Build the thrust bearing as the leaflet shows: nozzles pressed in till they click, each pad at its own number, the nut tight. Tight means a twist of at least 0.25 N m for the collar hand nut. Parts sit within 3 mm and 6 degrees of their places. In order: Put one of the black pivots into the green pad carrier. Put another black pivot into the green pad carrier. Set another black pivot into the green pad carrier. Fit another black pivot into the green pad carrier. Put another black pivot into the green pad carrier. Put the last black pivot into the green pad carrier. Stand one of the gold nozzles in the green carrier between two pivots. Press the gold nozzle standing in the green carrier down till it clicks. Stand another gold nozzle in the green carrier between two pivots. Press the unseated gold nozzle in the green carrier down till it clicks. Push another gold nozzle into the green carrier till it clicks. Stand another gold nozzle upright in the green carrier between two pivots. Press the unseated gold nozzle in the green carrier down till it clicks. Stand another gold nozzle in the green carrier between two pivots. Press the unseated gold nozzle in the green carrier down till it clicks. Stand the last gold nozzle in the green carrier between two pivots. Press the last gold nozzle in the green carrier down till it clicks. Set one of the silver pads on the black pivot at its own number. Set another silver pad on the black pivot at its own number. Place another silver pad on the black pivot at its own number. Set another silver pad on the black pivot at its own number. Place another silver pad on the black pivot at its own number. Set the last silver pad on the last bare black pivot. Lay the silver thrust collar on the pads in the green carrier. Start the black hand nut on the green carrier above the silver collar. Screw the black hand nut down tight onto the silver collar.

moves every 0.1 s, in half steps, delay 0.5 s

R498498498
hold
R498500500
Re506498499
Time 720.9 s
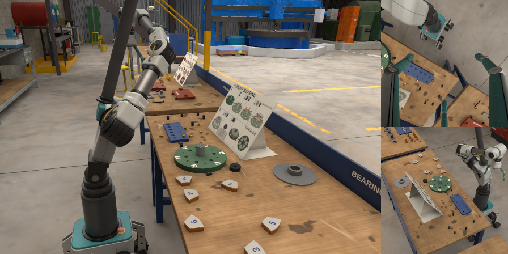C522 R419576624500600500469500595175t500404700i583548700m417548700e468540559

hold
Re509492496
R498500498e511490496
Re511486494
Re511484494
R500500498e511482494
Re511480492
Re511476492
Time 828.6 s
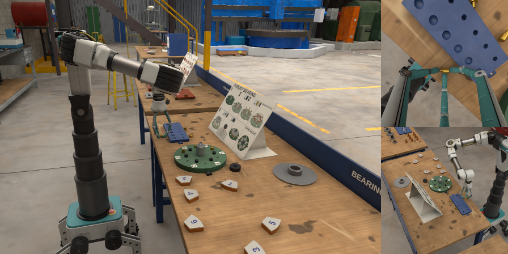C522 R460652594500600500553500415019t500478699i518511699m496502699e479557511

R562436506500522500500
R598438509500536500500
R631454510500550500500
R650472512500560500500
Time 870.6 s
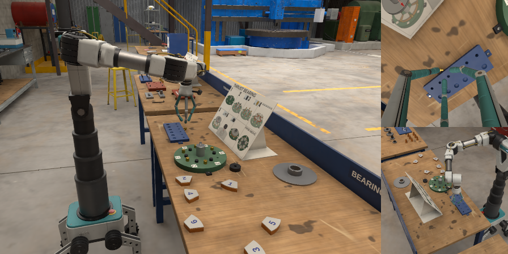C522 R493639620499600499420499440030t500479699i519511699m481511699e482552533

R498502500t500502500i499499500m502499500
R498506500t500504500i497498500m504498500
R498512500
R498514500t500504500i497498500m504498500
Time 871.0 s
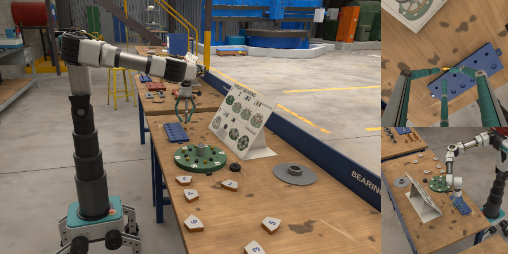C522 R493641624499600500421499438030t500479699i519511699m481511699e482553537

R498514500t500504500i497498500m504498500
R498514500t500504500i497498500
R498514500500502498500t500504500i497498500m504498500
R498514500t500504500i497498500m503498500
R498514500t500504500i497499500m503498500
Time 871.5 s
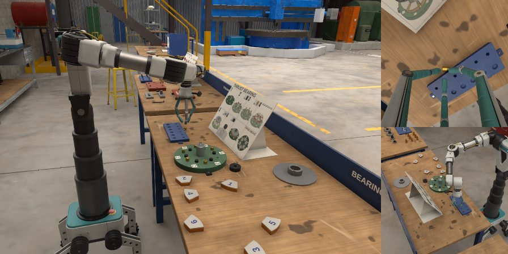C522 R493642624499600500421500438023t500482699i516509699m485509699e482554537

R498514500i497499500m503498500
R498514500i497499500
R498514500t500501500i499499500
R498512500t500505498i494496497m507496497
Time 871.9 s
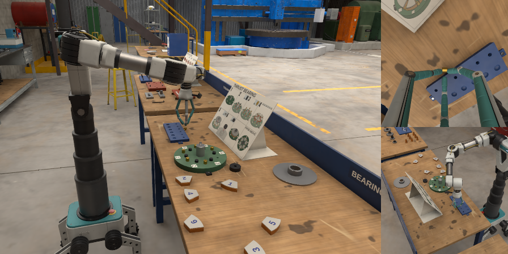C522 R493645624499600500421500439014t500487699i513507699m489507699e481555537

R498512500t500499500i500500501m501500500
Rt500503499i496498499m504497499
R498504502t500501500m502498500
R500504510t500506498i493496498m508496497
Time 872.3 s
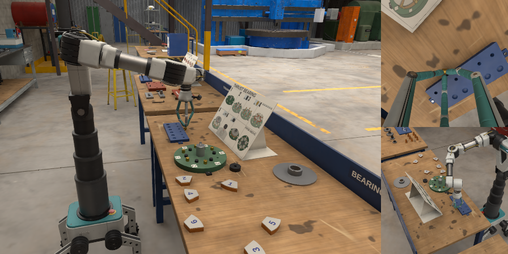C522 R493647624500600500421500439006t500491699i509505699m492504699e481556538

R504504518t500502499i497498499m504498498
R507504525t500504498i495497498m507496497
R510504527t500498502i503501503m498501501
R510502527
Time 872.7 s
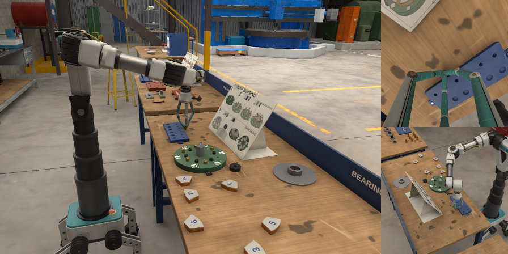C522 R493649624500600500421500439001t500492698i506504698m495503699e481557538

R510502527i504501504
R510504527t500499500i504501503
R508506529
R508506529i505501503
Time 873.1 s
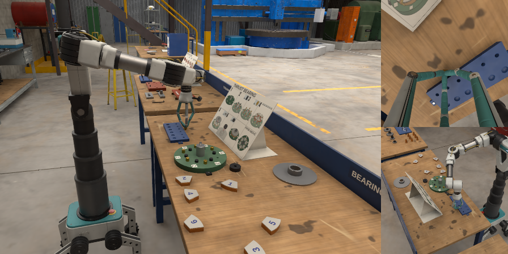C522 R493649626500600500421500439000t500494698i505503697m495503698e481557540

R508506527
R506500519500500500500
Ri500501500
Ri498500498
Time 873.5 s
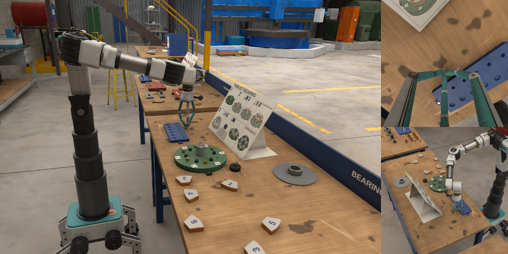C522 R495649630500600500421500439002t500492700i505504699m493504700e480557544

hold
hold
hold
R498478502500492500500t500497500i502501500m497502500
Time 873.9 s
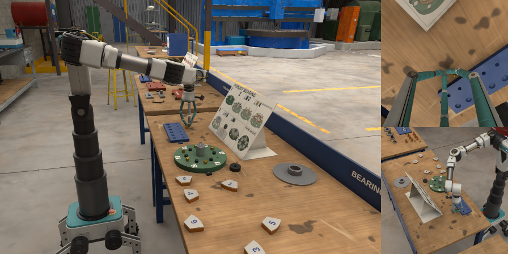C522 R497650634500600500421500439005t500491700i510505701m493504700e479558549

R498460502500480500500t500492500i507504500m492504500
R497448505500456500500t500489500i510506500m490506500
R497452505500434500500
R495478505500424500500
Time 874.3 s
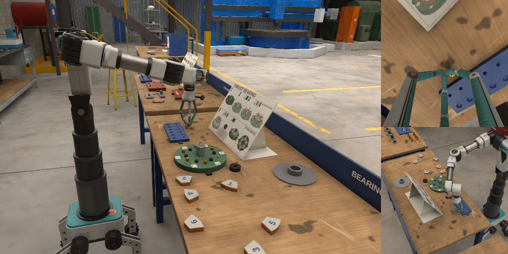C522 R497650634499600500421500439004t500491700i508504699m493504700e479558549

R497502505500428500500
R496512503500448500500
hold
hold
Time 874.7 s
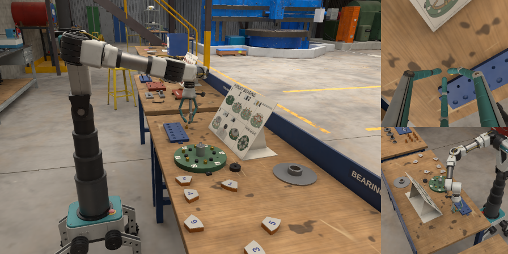C522 R497644635500600500429500429023t500482700i515509699m485509700e480555549

hold
hold
hold
R495490495500530500500
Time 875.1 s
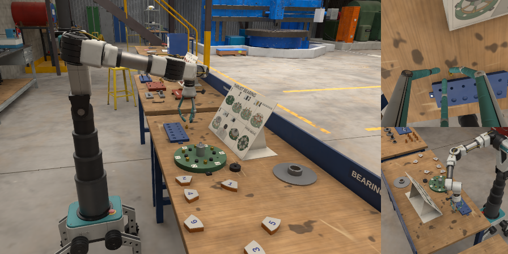C522 R497644635499600500459500409028t500480700i518510700m483510700e480554549

R492480489500562500500
R488480482500594500500
R487486476498610500500
R487500474498612500500
R487510478498600500500
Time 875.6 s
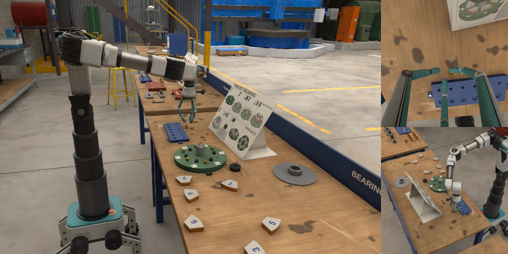C522 R497644635499600500461500408028t500480700i518510700m483510700e480554549

R489512486500570500500
hold
R495502497500516500500
hold
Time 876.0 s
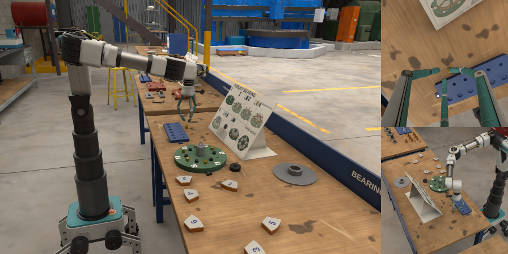C522 R496642633499600500429500430028t500480700i518511700m483510700e481554546

hold
hold
R496514501
R496530503
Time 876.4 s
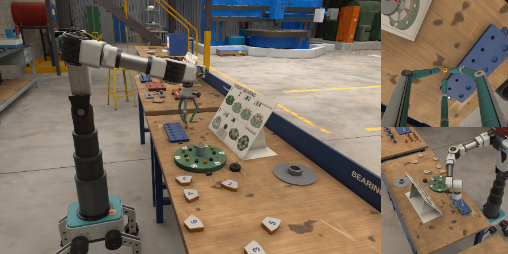C522 R495644630499600500406499467028t500480700i518511700m483510700e481555543

R496544503
R496544503t500503500i498498500m503498500
R498532500t500505500i496497500m504497500
R498518500t500505500i496497500m504497500
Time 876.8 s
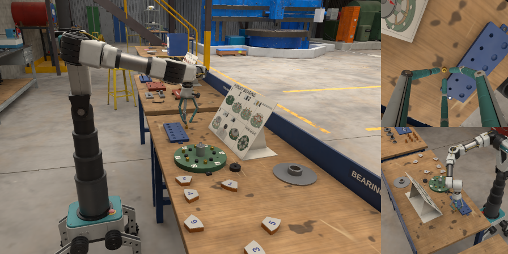C522 R494644630499600500405499469028t500480700i518511700m483510700e481556543

R498506500t500505500i495498500m505498500
Rt500505500i495498500m505498500
Rt500505500i495498500m505498500
Rt500501500i499499500m501499500
